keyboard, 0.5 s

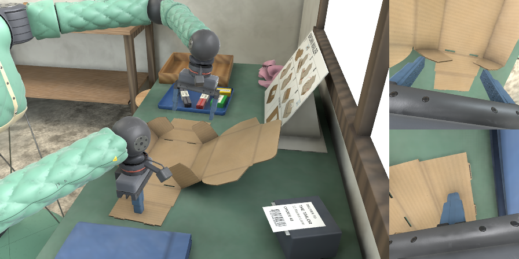R -144 635 703, 0 100 0, -27 0 -96, 0. L -8 531 1021, -16 99 -3, -95 -15 27, 107. Base. Camera 650, 0 51 86, 100 1 0

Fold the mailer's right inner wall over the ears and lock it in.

L> d1 f23 s1 i1 j2
